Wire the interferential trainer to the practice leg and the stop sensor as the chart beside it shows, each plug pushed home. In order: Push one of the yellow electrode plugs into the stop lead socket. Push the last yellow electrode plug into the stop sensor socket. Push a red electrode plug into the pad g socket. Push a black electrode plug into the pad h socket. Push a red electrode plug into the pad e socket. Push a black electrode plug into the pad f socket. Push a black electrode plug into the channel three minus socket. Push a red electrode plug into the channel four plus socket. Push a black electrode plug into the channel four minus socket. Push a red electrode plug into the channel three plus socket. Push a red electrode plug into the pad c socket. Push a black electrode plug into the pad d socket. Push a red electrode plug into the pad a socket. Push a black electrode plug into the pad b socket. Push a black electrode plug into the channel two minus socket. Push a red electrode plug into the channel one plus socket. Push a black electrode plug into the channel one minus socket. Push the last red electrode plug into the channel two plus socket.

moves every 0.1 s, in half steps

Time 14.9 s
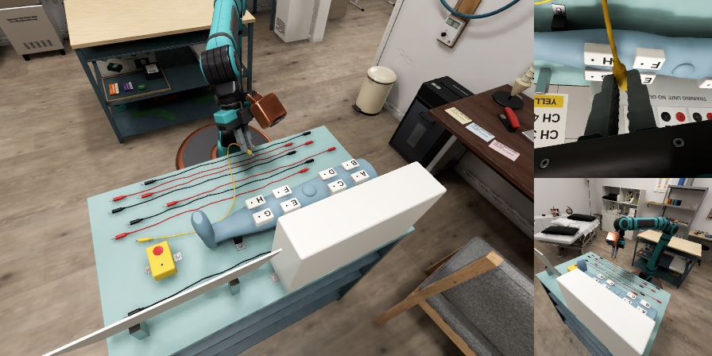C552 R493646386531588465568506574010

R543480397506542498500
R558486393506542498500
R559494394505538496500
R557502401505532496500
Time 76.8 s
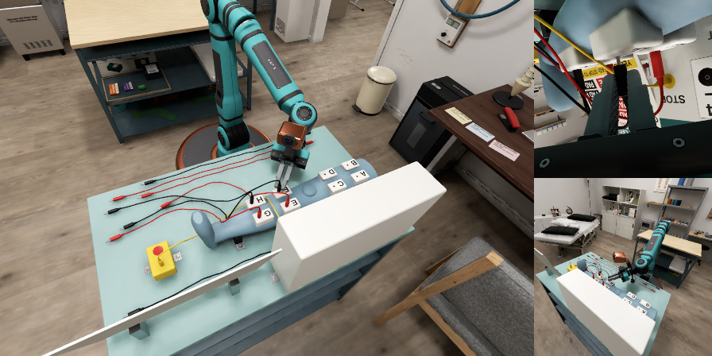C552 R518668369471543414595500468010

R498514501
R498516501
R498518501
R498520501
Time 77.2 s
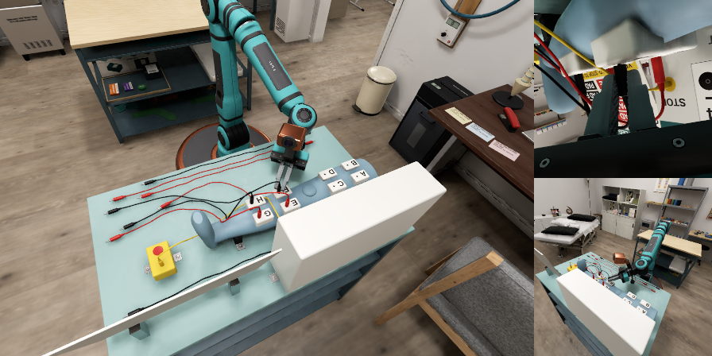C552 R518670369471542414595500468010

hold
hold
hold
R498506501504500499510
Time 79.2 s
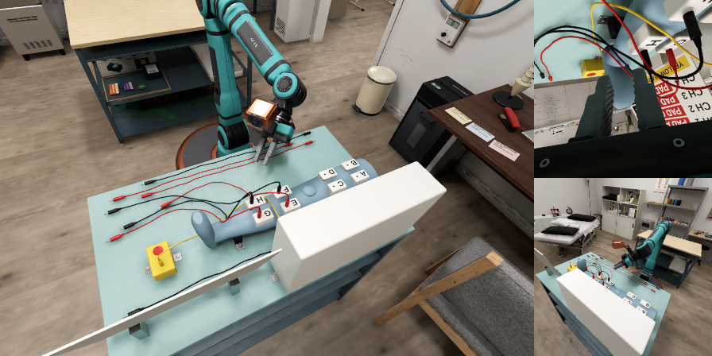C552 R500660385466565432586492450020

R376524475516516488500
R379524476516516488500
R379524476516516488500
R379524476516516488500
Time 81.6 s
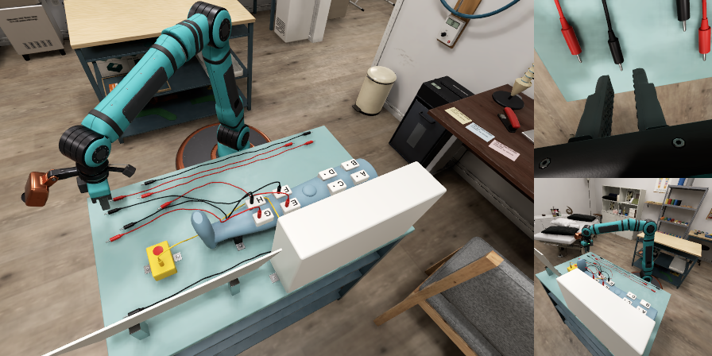C552 R388685360485599492547500412020

R500496503
hold
R498498501500500500495
R500500503498500504500
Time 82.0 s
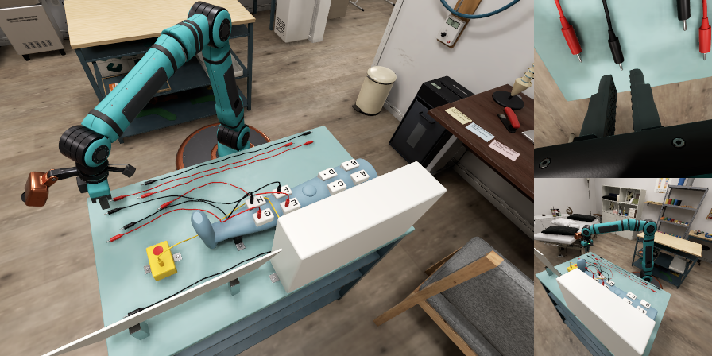C552 R388685360485598492547500412015

R500504503495500509500
R501510504491500517500
R499518506487500523500
R498524507485500530500
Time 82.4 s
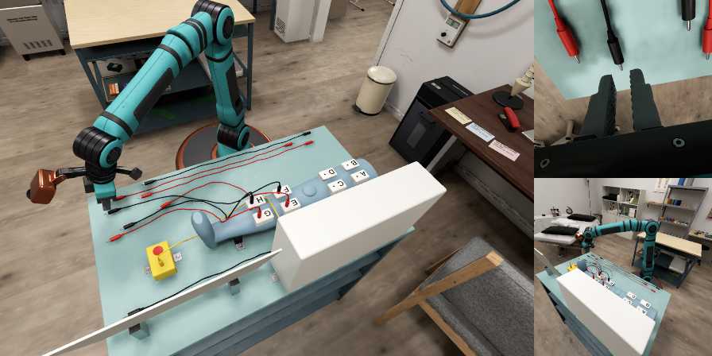C552 R388688360474596487547500412015

R498526507482500532500
R499528506482500529500
R504530505486500524500
R503530508492500516500
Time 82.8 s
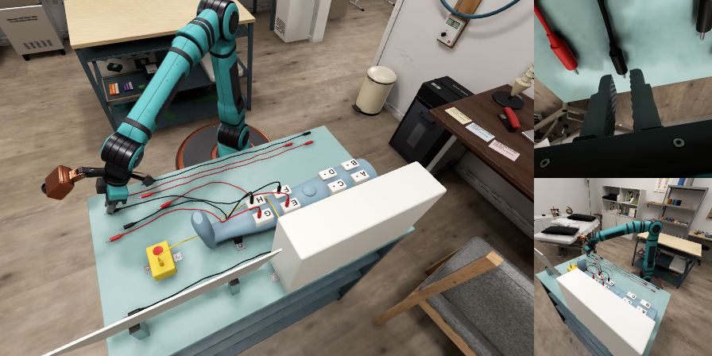C552 R388694361458588478547500412015

R506526508496500508500
R505520506498500504500
R502512503
R502506503
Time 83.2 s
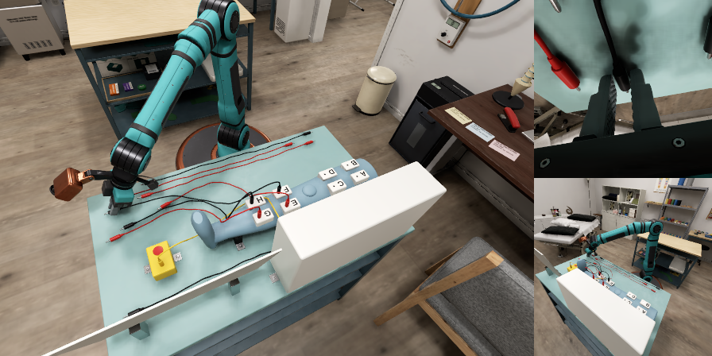C552 R388697362455586477547500412015

hold
hold
R500498503500500500485
hold
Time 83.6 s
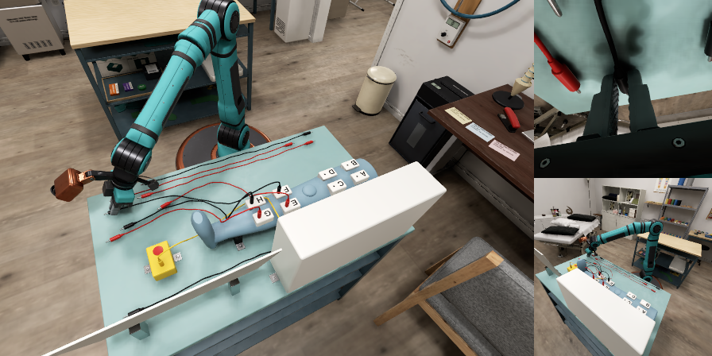C552 R389698362455586477547500412011

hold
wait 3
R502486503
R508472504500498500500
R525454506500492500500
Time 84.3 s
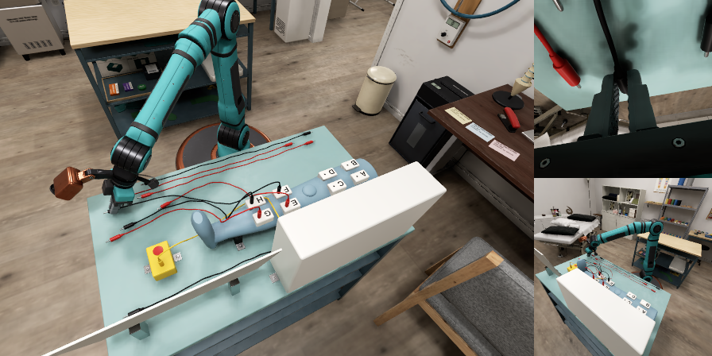C552 R389695362456587477547501412011

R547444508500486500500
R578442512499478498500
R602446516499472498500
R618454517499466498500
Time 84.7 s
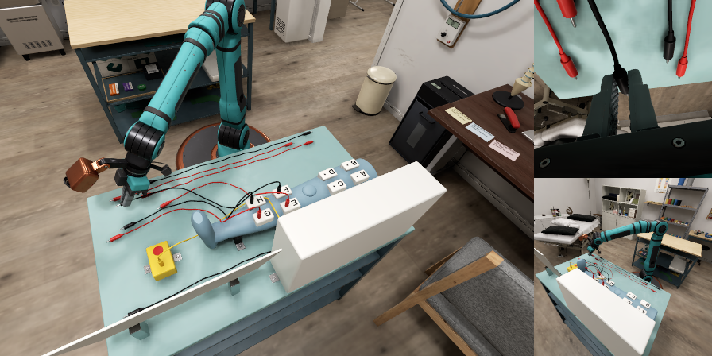C552 R404686364459586471559501419012

R623458517499464498500
R626460518499464498500
R626460518499464498500
R627460519499462498500
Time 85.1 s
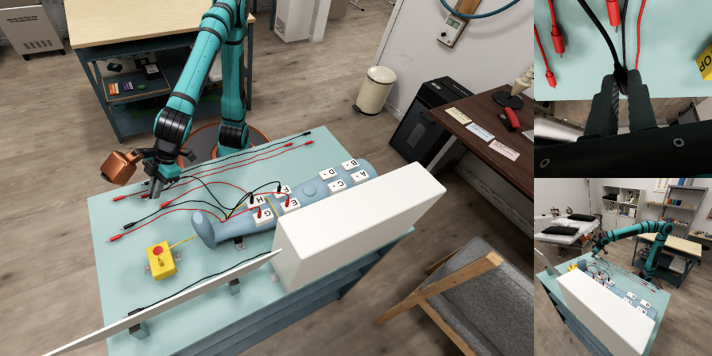C552 R426679366467586462576501434011

R628460516499462498500
R628458516499462498500
R629458515499464498500
R628460516500462497500
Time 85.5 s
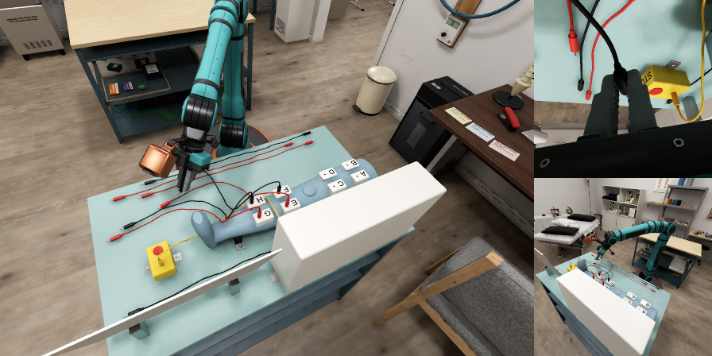C552 R446673369475586456587501451011

R629458515500462497500
R629458515499462498500
R631458514499462498500
R629458515499462498500
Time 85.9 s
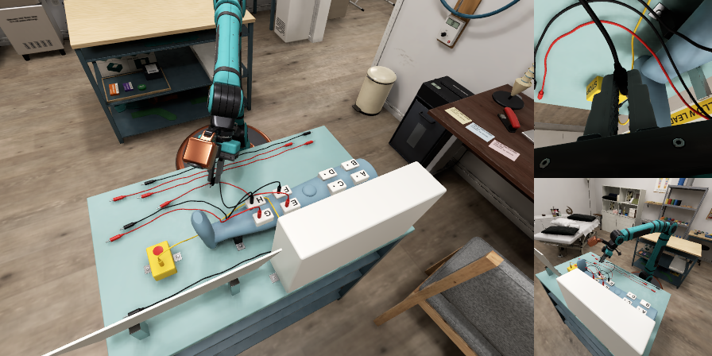C552 R472665371487586451597501475011

R630458512500462497500
R630458512500462497500
R631458511500462497500
R630458512499462498500
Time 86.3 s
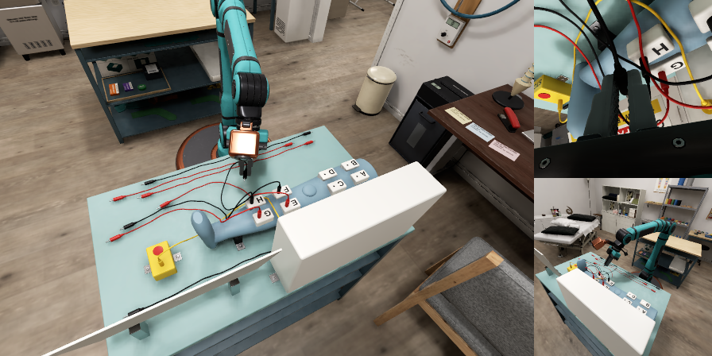C552 R495658373499586449600500498011

R631460511499462498500
R630458510499460498500
R630458510502460499500
R629458508502462499500
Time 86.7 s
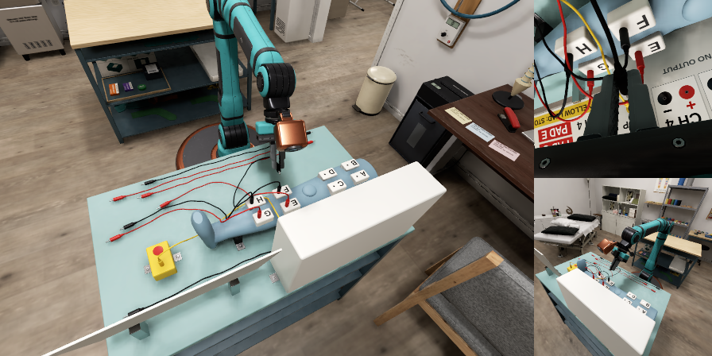C552 R518651375511586450597501522011

R627462506500464497500
R618470501499466498500
R605484491499470498500
R581506474500480497500
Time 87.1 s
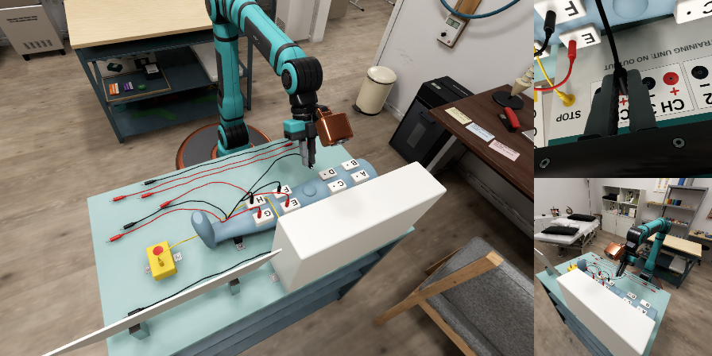C552 R539646375520586453591501541011

R560526460500488497500
R542540449
R532546447
R527548448
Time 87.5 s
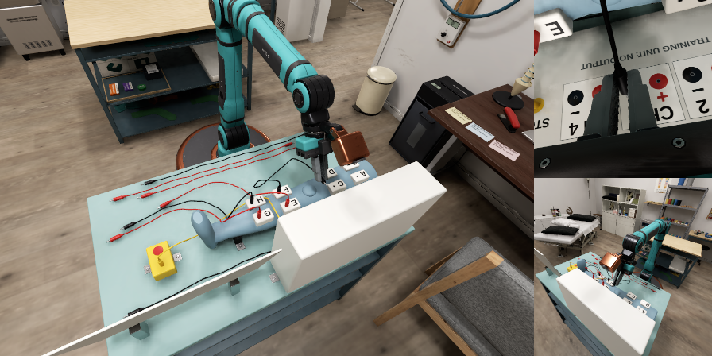C552 R547654365523586454590500544011

R526546452
R521538458
R517530466
R511522476
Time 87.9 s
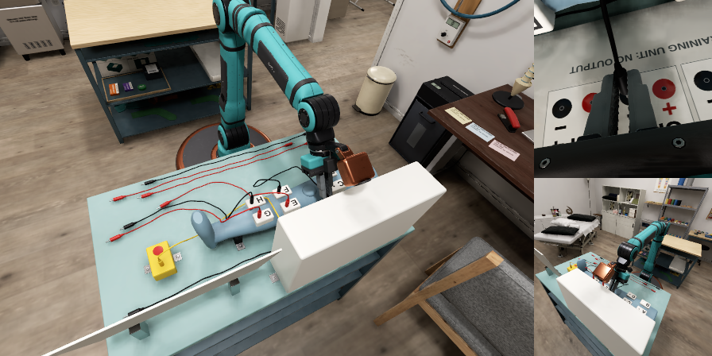C552 R550661358523586454590500544011

R509514485
hold
R502500499
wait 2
R500498500
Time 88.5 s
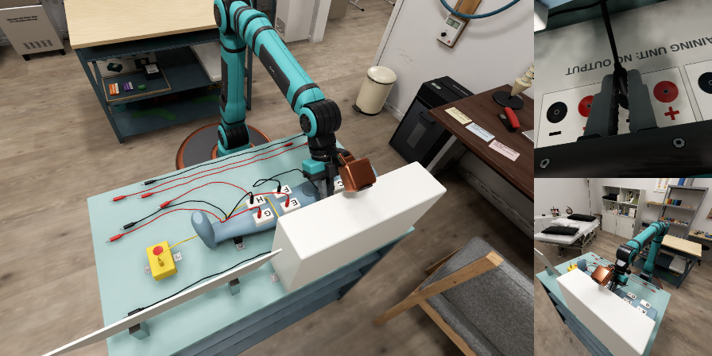C552 R551662356523586454590500544011

R502498496
R504498492
R505498491
R505498491
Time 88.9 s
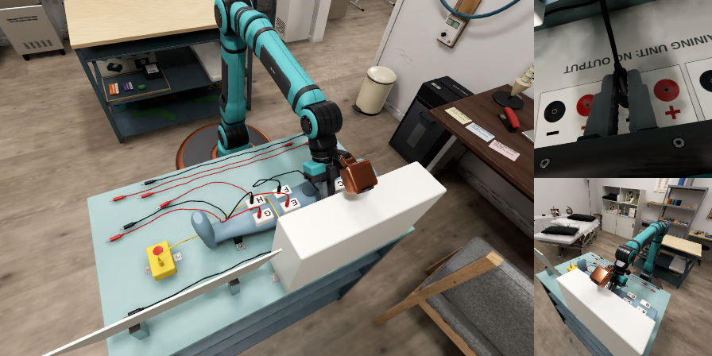C552 R552663355523586454590500544011

R505496491
R505496491
R505496491
R507496487
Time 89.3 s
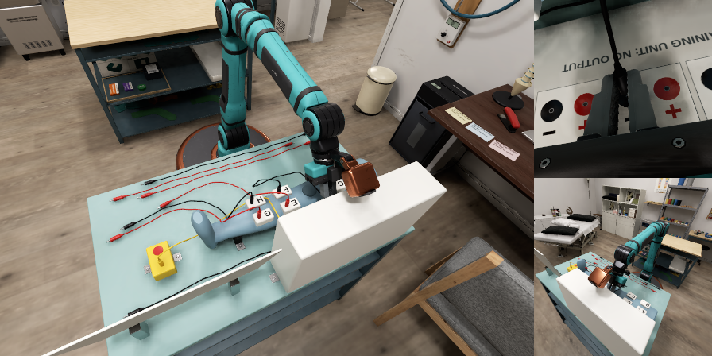C552 R553663354522587455590500544011

R509496483
R509496483
R507496487
R508496484
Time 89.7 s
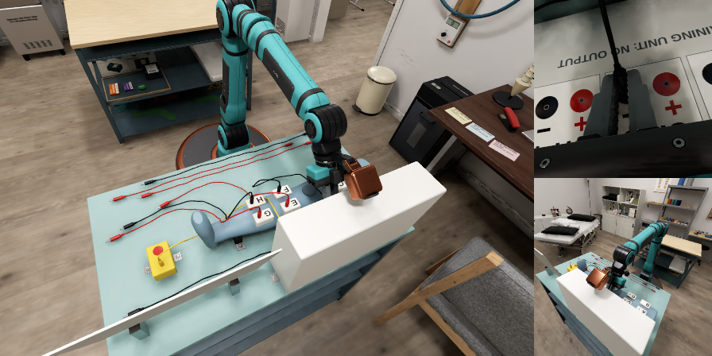C552 R554663352522587455590500544011

R509498483
R509498480
R509498483
R498498501500500500500
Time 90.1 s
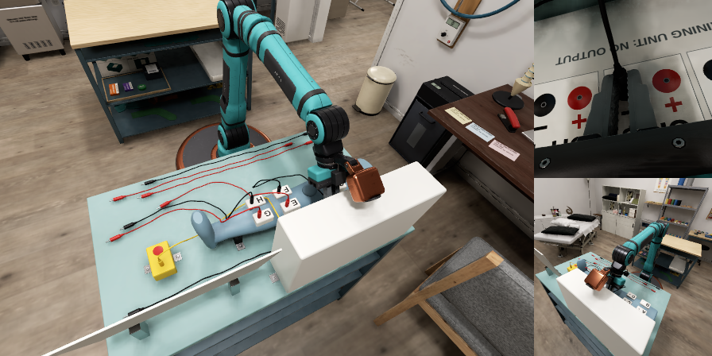C552 R554662350522587456590500544011

R498500501496500498500
hold
hold
hold
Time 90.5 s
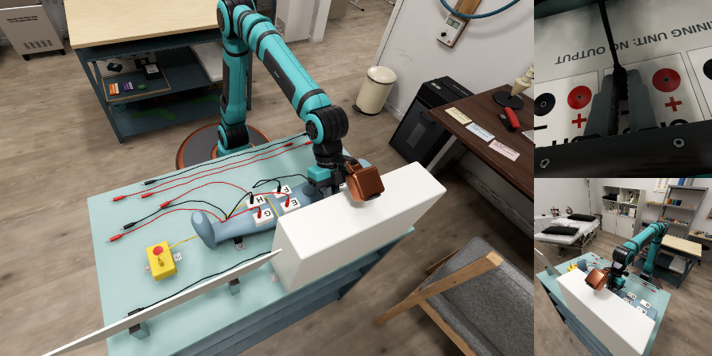C552 R554662350522587455590500544011

hold
R500496503
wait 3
R498496501500500500510
hold
R498498501497500500500
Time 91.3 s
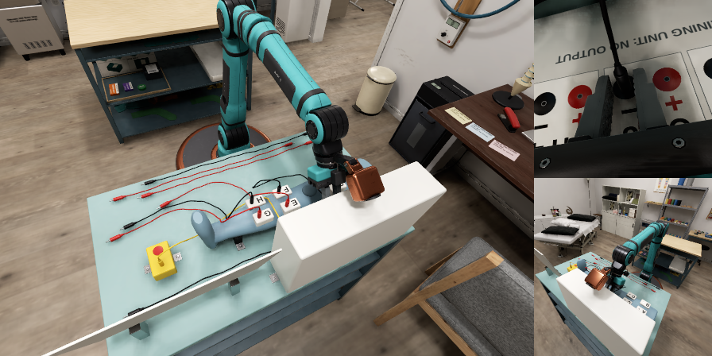C552 R554662350522587455590500544021

R498498504
R499496506
R497488510
R494478515
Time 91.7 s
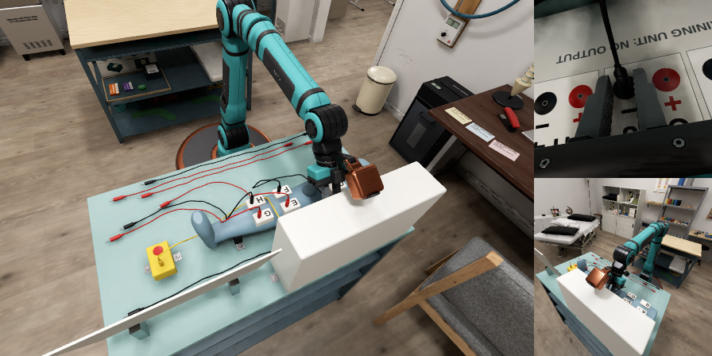C552 R554661351522586454590500544021

R485460530502504499500
R477444549503510498500
R465434566504518499500
R455432579507526499500
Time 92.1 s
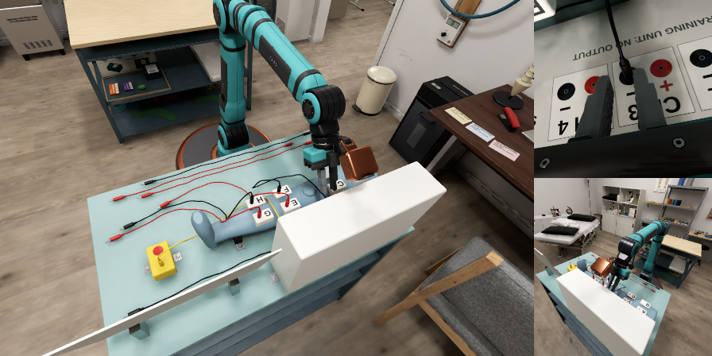C552 R549652360520587454593499538021

R443446576509530498500
R427466563509532498500
R410492541510532500500
R394516520510534500500
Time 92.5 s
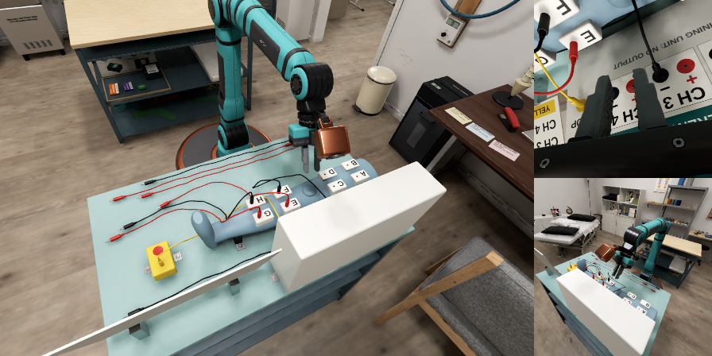C552 R536647370512589456598496518021

R383532506512534499500
R378540500512534499500
R376540501510532500500
R376542498510532500500
